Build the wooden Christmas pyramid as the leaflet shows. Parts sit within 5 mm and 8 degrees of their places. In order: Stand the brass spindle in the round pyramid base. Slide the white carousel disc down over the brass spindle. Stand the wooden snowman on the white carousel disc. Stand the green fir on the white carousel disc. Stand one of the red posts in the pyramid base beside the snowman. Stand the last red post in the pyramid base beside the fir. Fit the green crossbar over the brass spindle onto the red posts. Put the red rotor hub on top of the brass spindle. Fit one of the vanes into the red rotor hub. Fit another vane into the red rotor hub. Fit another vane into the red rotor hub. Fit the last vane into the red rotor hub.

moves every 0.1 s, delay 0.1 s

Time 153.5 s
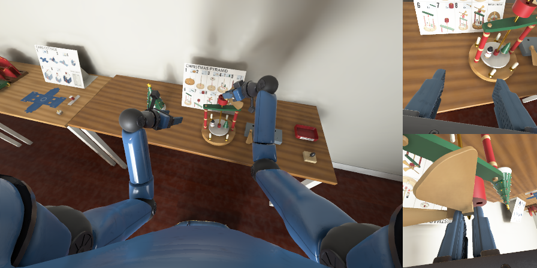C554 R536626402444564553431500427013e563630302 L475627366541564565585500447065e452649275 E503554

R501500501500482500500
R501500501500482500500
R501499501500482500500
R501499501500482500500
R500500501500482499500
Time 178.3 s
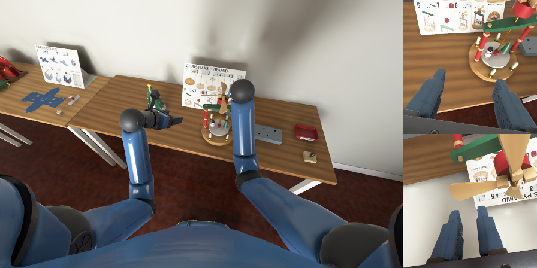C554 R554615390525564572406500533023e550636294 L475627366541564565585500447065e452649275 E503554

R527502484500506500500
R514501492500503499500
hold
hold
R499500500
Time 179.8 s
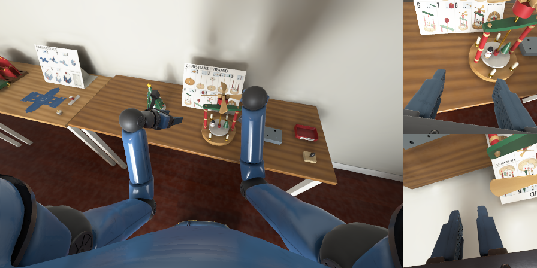C554 R566615382533563570410501543023e554639290 L475627366541564565585500447065e452649275 E503554

done
